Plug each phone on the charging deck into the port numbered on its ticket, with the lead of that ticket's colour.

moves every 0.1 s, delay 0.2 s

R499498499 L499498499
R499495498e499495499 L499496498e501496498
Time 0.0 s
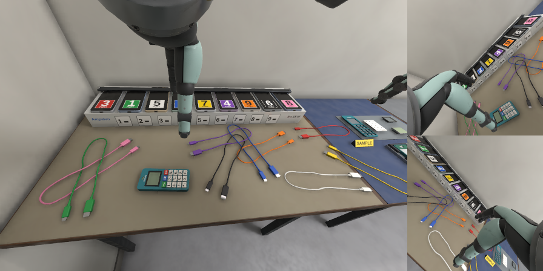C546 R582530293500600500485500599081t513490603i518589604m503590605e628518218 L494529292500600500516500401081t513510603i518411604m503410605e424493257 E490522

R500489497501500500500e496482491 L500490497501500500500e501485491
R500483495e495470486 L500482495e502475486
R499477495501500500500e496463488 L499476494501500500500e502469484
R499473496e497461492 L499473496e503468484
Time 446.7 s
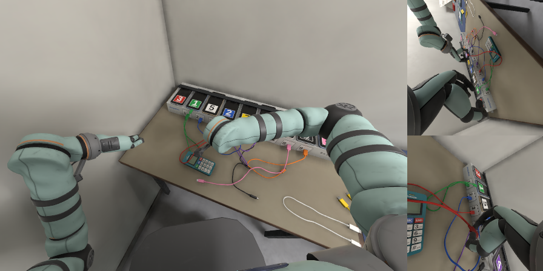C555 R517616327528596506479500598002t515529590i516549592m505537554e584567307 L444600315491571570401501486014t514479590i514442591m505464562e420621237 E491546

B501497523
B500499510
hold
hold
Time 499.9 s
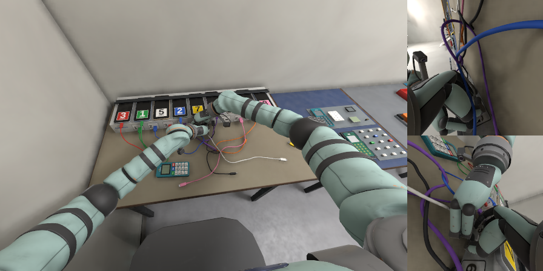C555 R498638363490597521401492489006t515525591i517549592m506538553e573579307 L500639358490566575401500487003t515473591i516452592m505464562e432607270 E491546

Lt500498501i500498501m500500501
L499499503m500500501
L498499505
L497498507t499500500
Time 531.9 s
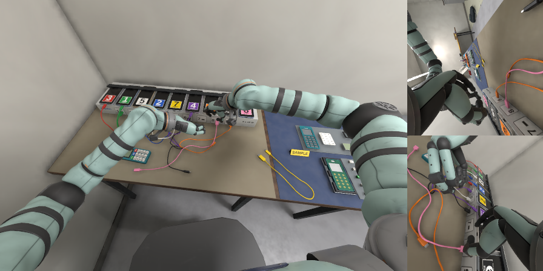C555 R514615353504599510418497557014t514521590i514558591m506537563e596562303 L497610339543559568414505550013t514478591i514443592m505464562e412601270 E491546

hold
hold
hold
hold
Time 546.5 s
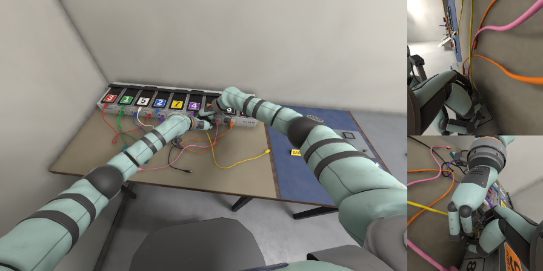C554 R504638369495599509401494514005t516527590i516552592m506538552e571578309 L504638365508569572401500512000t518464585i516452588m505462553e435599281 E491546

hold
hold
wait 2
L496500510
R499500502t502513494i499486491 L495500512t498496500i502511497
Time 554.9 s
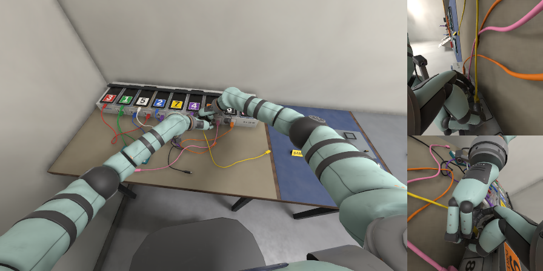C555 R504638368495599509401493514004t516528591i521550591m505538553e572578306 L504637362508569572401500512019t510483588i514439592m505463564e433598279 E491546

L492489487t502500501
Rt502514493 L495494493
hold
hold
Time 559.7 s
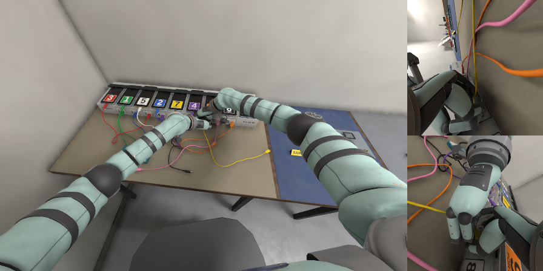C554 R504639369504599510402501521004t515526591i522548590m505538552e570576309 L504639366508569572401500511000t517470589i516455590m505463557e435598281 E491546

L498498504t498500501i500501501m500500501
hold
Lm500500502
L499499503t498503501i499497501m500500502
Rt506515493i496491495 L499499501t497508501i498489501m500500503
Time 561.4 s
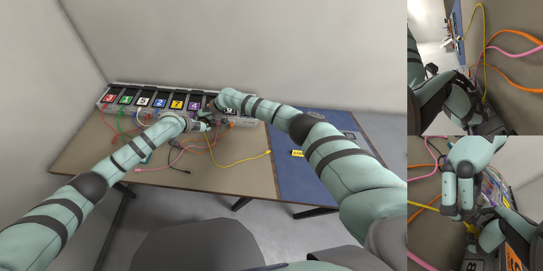C555 R504639368503600509402501520004t516526591i523548590m505538552e572576308 L500632356508569572401500512020t513483591i514439592m505463562e425600275 E491546

R500498499500501500500 L506507506t501494500i501508500
Rt505517490 L507509509t501490500i501512500
Rt505515492i501490495 L507509510t501490500i501506500
L505509508t501492500i501505500
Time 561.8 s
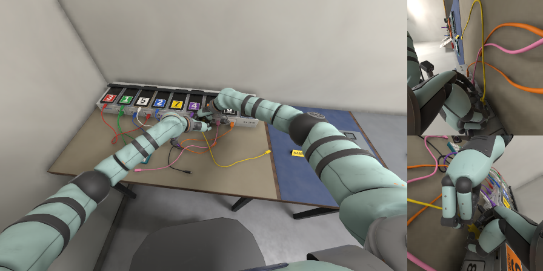C555 R504639367503600509402501521004t517527590i515550591m505538552e572576308 L502634359508569571401500512014t514480591i514444592m505463562e427600276 E491546

L503508505t500503499i501502499
L501504503t500500498i501506497m500500498
Lt500495497i502511494m500500497
Lt500491496i502512493
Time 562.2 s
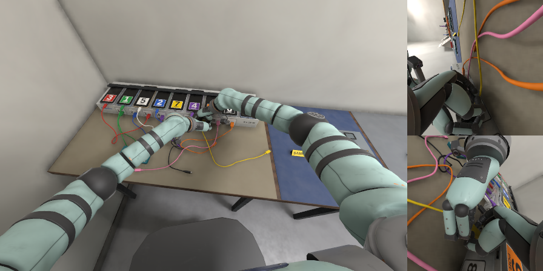C555 R504639368503600509402501521003t518528590i515551592m505538552e572576308 L504638362508569572401500512003t515473589i516450591m505463562e432599278 E491546

L501499500t501491497i502510495m500500497
Lt501491497i501507498m500500497
Lt501490497
Lt500491497i501506498m500500497
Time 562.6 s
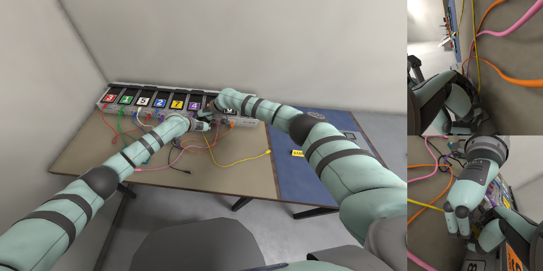C555 R504639368503600509402501521003t518528590i515551592m505538552e572576308 L504639362508569572401500512000t516470587i517459587m505463559e433599279 E491546

Lt500493498i501504499
Rt502514493 L502499503t500494499i500503500m500500498
L502499506t500496500i500502501m500500498
R501498501 L501499508t500497500i500500501m500500498
R501499502 L500500511i500500502
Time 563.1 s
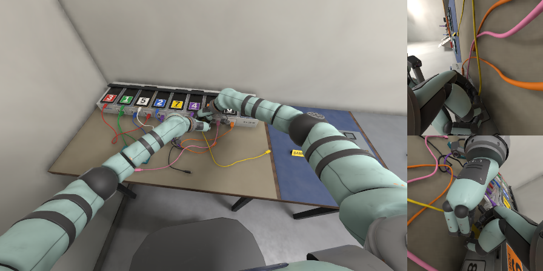C555 R504639368503599510402501521004t518528590i515551592m505538552e572576308 L504639362508569572401500512000t516470589i517460588m506463555e433599279 E491546

R501499503499501500500 L500500513t499498501m500500501
R502500504 L499500514i499499503m500500502
R502501505499501499500 L499501513t496499503m500500503
L500502512t494501503i499498504m500500504
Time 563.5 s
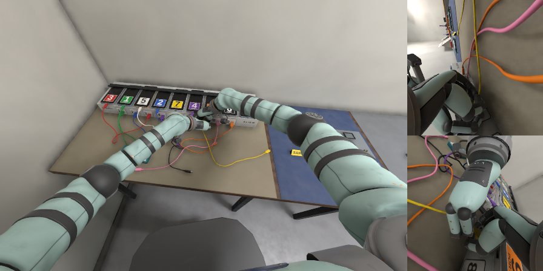C554 R504639369503600509402501521003t517528591i515551592m505538552e571577309 L504638365508569572401500512000t519470587i517460588m506463554e434598281 E491546

R502501505 L500502512i499498504m500500504
hold
Lm500500502
hold
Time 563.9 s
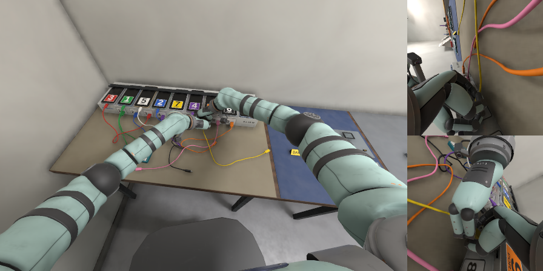C554 R504639370504599509402502521004t517528591i515551592m505538552e570577311 L504638366509569572401500512000t522469587i517460587m506463558e435597283 E491546

R501501503
R501501501498501501500 L500503511
L500503508
Ri503488493 L500502505
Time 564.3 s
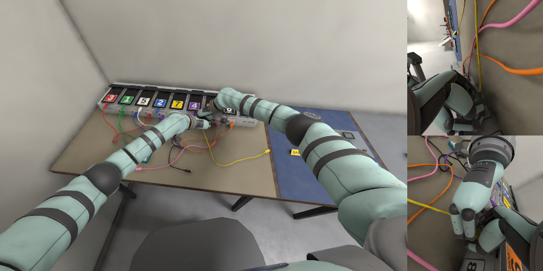C554 R504639370504599510402502521004t517528591i515551592m505538552e570577310 L504638366509569572401500512000t522469587i517460587m506463560e435597283 E491546

R500500501 L500502505
L500502505
R500500501i498487491
hold
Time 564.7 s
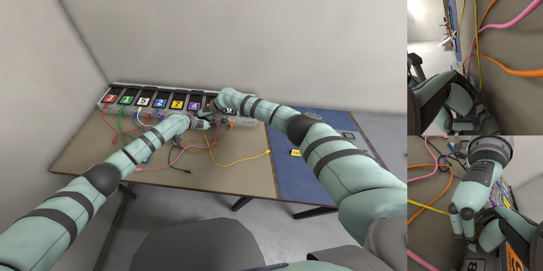C554 R504639369503600509402501521003t517528591i521550592m505538552e570577309 L504638365508569571401500512000t522469587i517460588m506463560e434597282 E491546

Lt496502503m500500501
Rt505514492i502490494 L500501504t496505503i499493504
L500500502t494510504i497485504m500500502
L500500501t495513503i497480504
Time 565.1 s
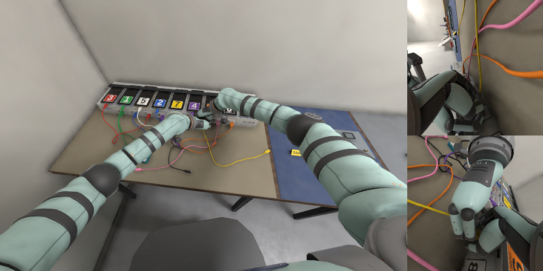C554 R504640369503600509402501521004t516528591i515550591m505538552e570577309 L504638365508569571401500512000t521469588i517460588m506463560e434597282 E491546

R501498501 L500499500t494513503i497483502
R501498500500501500500 L499496499t493513503i499491500
R501497499 L499494495t496505501
R501497499500501500500 L496489488t498501500
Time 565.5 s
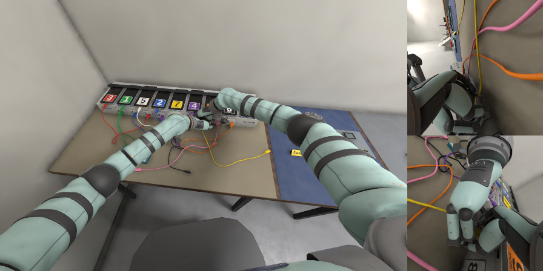C555 R504639368503600508402501521003t517528590i515551591m505538552e571576308 L504638364508569572401500512012t517478590i514443592m506463562e433598280 E491546

L492485482
L492486483
L493489487
L496493493
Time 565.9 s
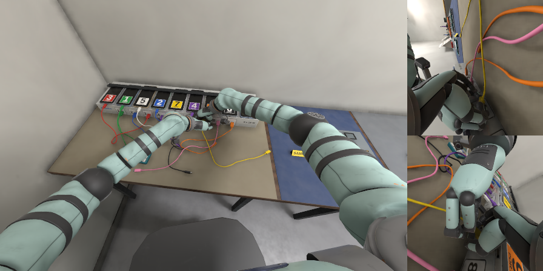C555 R504639367503600509402501520003t517528590i515551591m505538552e572576307 L502634359508569572401500512019t514483591i514439592m506463562e428599277 E491546

L499497497
hold
hold
R501497500500498500500t503513494i502489494 L503503503t501494500i501506500
R501497500500495500500 L506507508t501489500i501511500
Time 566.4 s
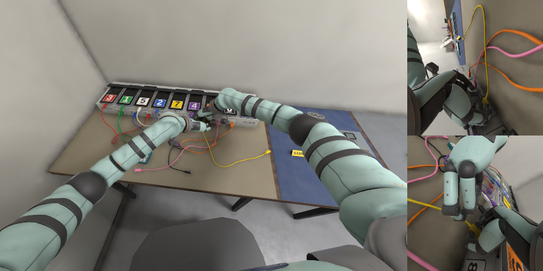C555 R504639367503600509402501521003t517528590i515551591m505538552e572576308 L500632356508569572401500512018t513482591i514439592m506463562e425600276 E491546

L507509511t501488500i501511500
L508510512i501505500
R501497500500500500500 L505510509t500501499i500501499
L502507505t500502498i501505497m500500499
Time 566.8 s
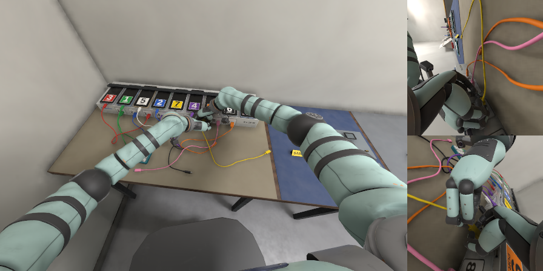C555 R504639367503600509401501516003t517529590i515551591m505538552e571577308 L502635360508569571401500512006t514474591i515448592m506463562e429599277 E491546

L501504502t500507500i500501500m499500501
Lt500500499i501505499m500500499
Lt500500501i500499502m500500501
Lt500496501
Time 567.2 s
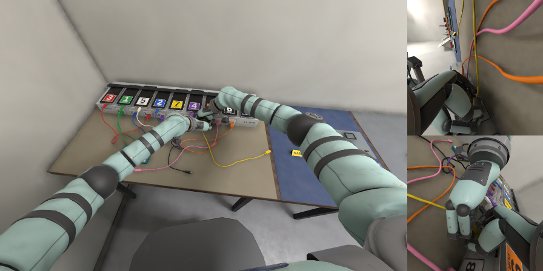C555 R504639367503600509401501515003t518529590i515551591m505538552e571577308 L504639363508569572401500512003t514474590i516452590m506463561e433598279 E491546

Lt500496501
Lt501496498i501505498
Lt501491496i502510495m500500497
Lt500498500i499499500m499500500
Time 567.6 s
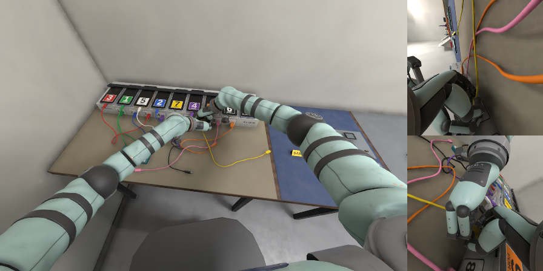C555 R504639367503600509401501515003t518529590i515551591m505538552e571577308 L504639363508569572401500512002t514472591i516451592m506463562e433598279 E491546

hold
Lt500499501i498493503m500500502
Li499497501
Lt500498500
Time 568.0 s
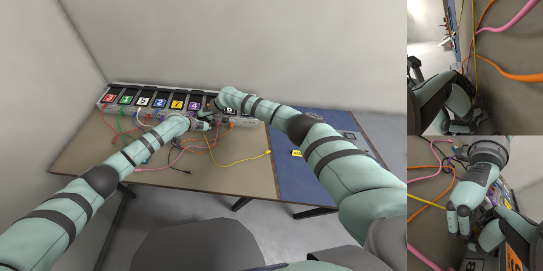C555 R504639367503600509401501515003t518529590i515551591m505538552e571577308 L504639363508569572401500512000t515471591i516452591m505463562e433598279 E491546

hold
L501498500t500497499i500501500
Rt501512494i502488494 L501497500
L501497501
L501497502t500497499
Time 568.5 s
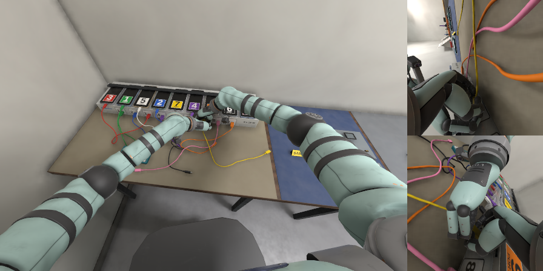C555 R504639368503600509401501515003t518528590i515551591m505538552e571577308 L504639363508569572401500512001t515471591i515451592m505463563e433598279 E491546

hold
hold
hold
L501498503
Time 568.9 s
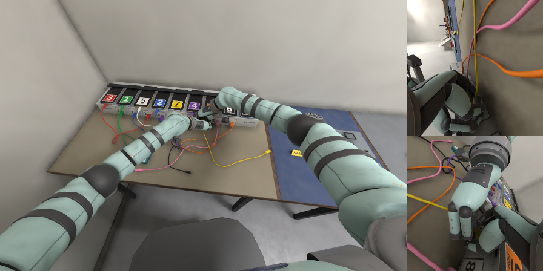C555 R504639368503600509401501515003t517528590i515551591m505538552e571577308 L504638364509569572401500512000t515470591i515452592m505463563e433597280 E491546

R501498501 L500499505
R501498502 L500499507t499497499i500499500
R501498503 L499498509
R501499504 L499499509i499499501
R501499505500501500500 Lt498499500i499502501m500500499
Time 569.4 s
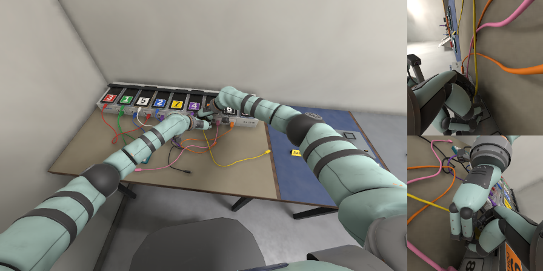C555 R504639368503600509401501515003t516528590i515551591m505538553e570577309 L504639365509569571401500512000t516469590i516452591m505463563e434597281 E491546

L500498508500499500500t499495498i501506499m500500497
Lt500490495i502510496
L499499508t500489494i502511495m500500497
Lt498490495i500509497m500500497
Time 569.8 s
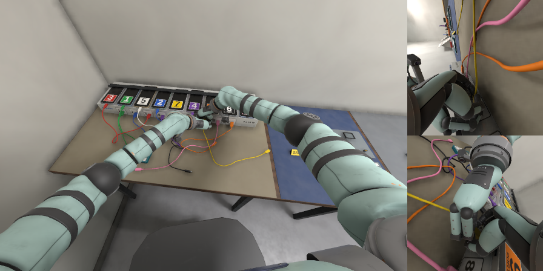C554 R504639370503600509401502515003t516528590i515551591m505538552e569577310 L504639366508569572401500512000t517468589i516452589m505463562e435597282 E491546

R501498502 Lt498491496i499508497
R500498501 Lt499492496m500500497
Ri502488493 L500497505i501507498
L500496502t499492496m500500497
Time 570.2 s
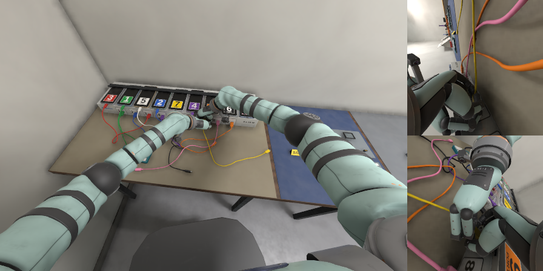C554 R504639369503600509401502515003t516528590i515551591m505538552e569577309 L504639366509569572401500512000t517467588i516454588m505463558e435597282 E491546

L500497501
hold
Lt499493497i501506498m500499498
Lt499494498i501505499
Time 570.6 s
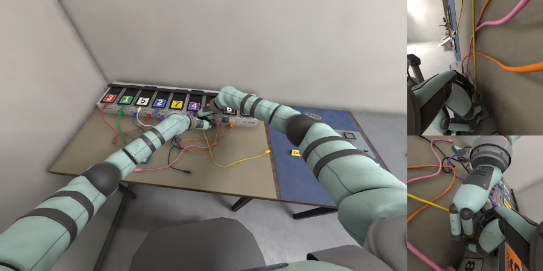C555 R504639368503600509401502515004t516528590i515550591m505538552e570577308 L504639365508569572401500512000t517467589i516454589m506463555e434597281 E491546

Lt499495498i501504499
L500498501500500500500t498500499i499499500m500501502
L500499500t498507502i499491502m500500505
Lt497513503i498486502m500502507
R500498500 L500498499t498513501i498485502m500501507
L500495496t497514501i498489501m500500505
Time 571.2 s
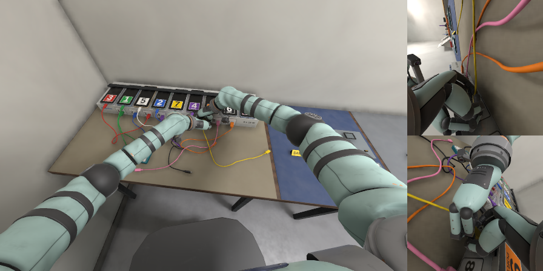C555 R504639368503600509401501515004t517528590i515550591m505538552e570577308 L504639365509569572401500512000t516469589i516453590m506463555e434597281 E491546

R500498499500500500500 L499492493t498510500i499496500
L495487487t499503500
L492484483t500499500i500501500
L492486484
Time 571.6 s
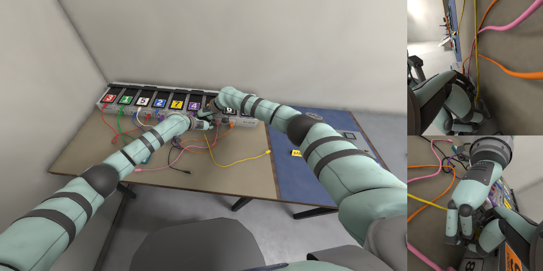C555 R504639368503600509401501515004t516528590i515550591m505538552e571577308 L504637363508569572401500512020t514483590i514438592m506464562e432598279 E491546

L493489487i500501500
L496493492
hold
L500499499
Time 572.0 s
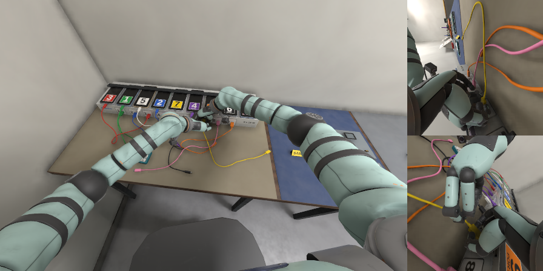C555 R504639368503600509401501515004t516528590i515550591m505538552e571577308 L501632357508569572401500512019t513483590i514439592m506463562e425600276 E491546

hold
Rt502510496i502491495 Lt500498500i500503500
Rt501503499i501497499 L500497497t500499500i500502500
Rt500499500i499500500 L499494495t501494499i501506498m500500498
Rt500499500i499501500 L498491492t501496500i500502500m499500500e497503497
Rt500498500i499502500 L498487488t501496499i501504499m500500499e495503495
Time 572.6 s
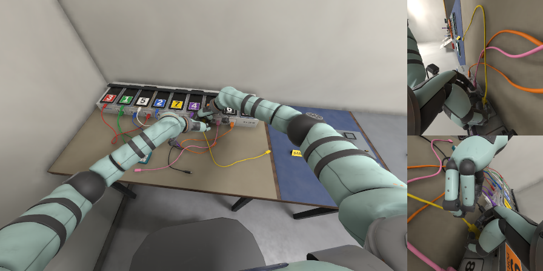C555 R504639368503600509401501515004t516527591i516551591m505538552e571577308 L500631356508569572401500512017t513482590i514441592m506463562e424600276 E491546

Rt500498500i500502500 L496482482t500501501i500500501m500500501e489502494
Rt500495501i500505500m500500502 L493478477t500500499i500502500e485502492
R500496499t499495500i500505500m500497504 L491475471t500494498i501507497m500500498
R500493498t498497499i499504500m500500506 L489472468t500500501i500499500m500500501
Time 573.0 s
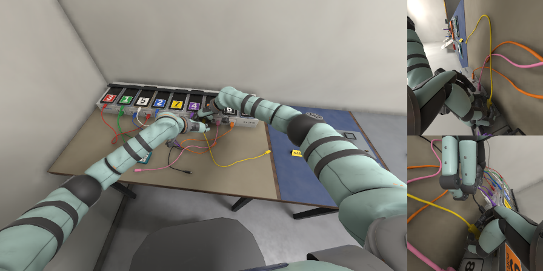C555 R504639368503600509401501515008t516525591i515553591m505538552e571577308 L499626351508569572401500512011t514477590i515444591m505463562e421601273 E491546

R500487496m500498507 L488473469t500501501m500500501
R500482493m500501509e508488503 L490476473i499495502
R499475488m500501509 L493482479
R499469482m500501503 L496488486
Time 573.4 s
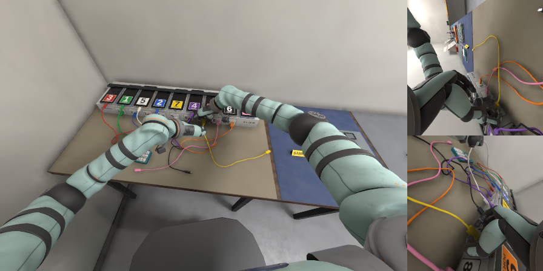C555 R504636367503600509401501515013t515521590i514558591m505536558e572575308 L495615338508569572401500512009t514476590i515445591m505463562e412602269 E491546

R501465477500501500500m500500499 L498493493
R505466474500502500500
R514472474499506501500
R526480475499510501500
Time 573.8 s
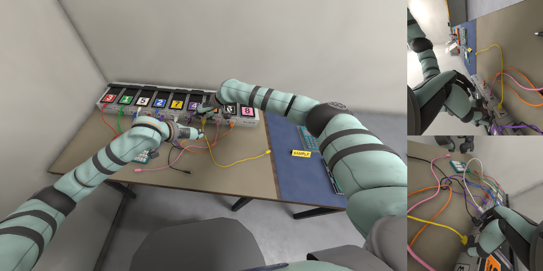C555 R504624360503599510401501516013t514521590i514558591m505537564e581567308 L492610332508569572401500512012t514478590i514443591m505463563e408601267 E491546

R539489477500514500500
R549496480500517500500
R555500481499519500500
R556502481499520500500
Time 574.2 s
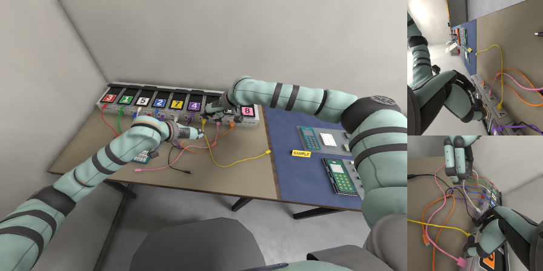C555 R515616350504599510405501530013t514521590i514558591m505536563e597559303 L492610332508569572401500512012t514478590i514443591m505463563e408601267 E491546

R557502482500520500500
R557501482500520500500
R556501482499521499500
R555502482500520499500
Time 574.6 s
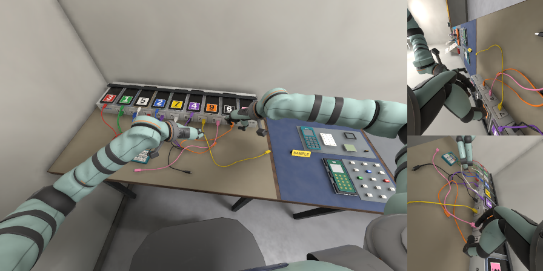C555 R539616342506599509418500557013t514521590i514558591m505536563e615553288 L492610332508569572401500512012t514478590i514443591m505463563e408601267 E491546

R554502482500519499500
R551503483500519500500
R543507486500516500500
R533512489500512499500
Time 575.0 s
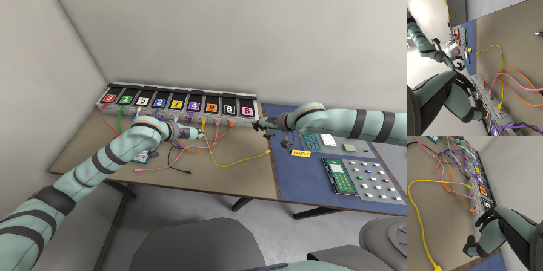C555 R563618334508599506438500579013t514521590i514558591m505536563e626544270 L492610332508569572401500512012t514478590i514443591m505463563e408601267 E491546

R520517493500508499500
R510520496
R504520497
R500518498500501500500
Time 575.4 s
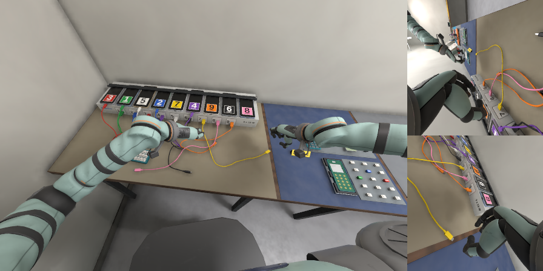C555 R578623330509599505455500589013t514521590i514558591m505536563e629540263 L492610332508569572401500512012t514478590i514443591m505463563e408601268 E491546

R499513499
R499507499
R499502499
hold
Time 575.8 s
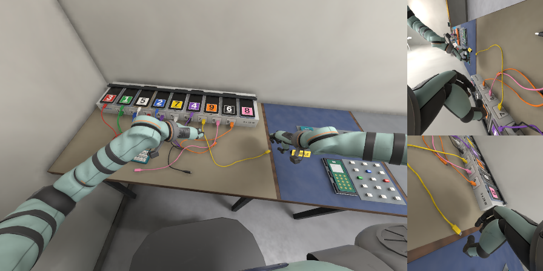C555 R579632329509599505456500590013t514521590i514558591m505536563e629545264 L492610332508569572401500512012t514478590i514443591m505463563e408601267 E491546

hold
R497502499
R494506498t500503499i500497499m500500499e498506506
R492511498500499500500t500501500i500499500m500501500
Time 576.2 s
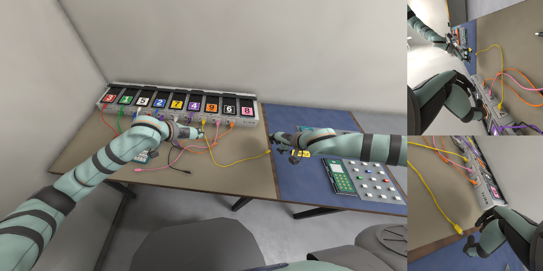C555 R579633329509599505456500590013t514521590i514558591m505536563e629546264 L492610332508569572401500512012t514478590i514443591m505463563e408601268 E491546

R490514499t500504499i500496499m500500499
R492515498t500499501i500500501m500500501
R495512498t500499501
R498509498
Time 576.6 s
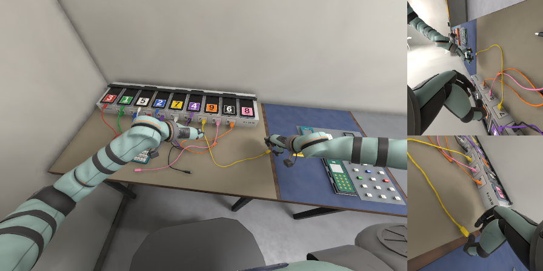C555 R576638329509599505455500589011t514523590i514556591m505537562e628551267 L492610332508569572401500512012t514478590i514443591m505463563e408601268 E491546

R499508499i500501500
R499506499
R499503499
hold
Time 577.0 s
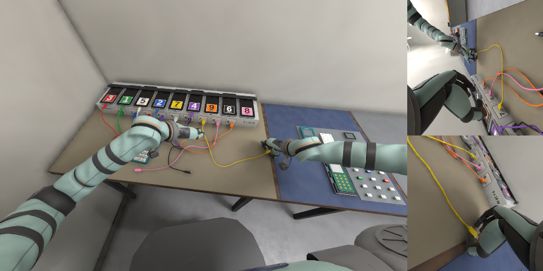C555 R575643329509599505455500589012t514522591i514556592m505536563e627556267 L492610332508569572401500512012t514478590i514443591m505463563e408601268 E491546

hold
Rt500503500i500499501
Rt500505500i500496501
hold
R500502498
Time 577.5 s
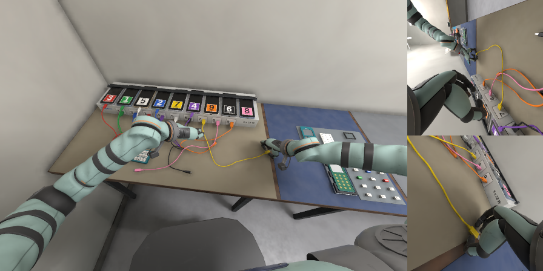C555 R575644329509599505455500589011t514522590i514556591m505536563e627557268 L492610333508569572401500512012t514478590i514443591m505463563e408601268 E491546

Ri500496501
hold
Rt500497500i500496501
hold
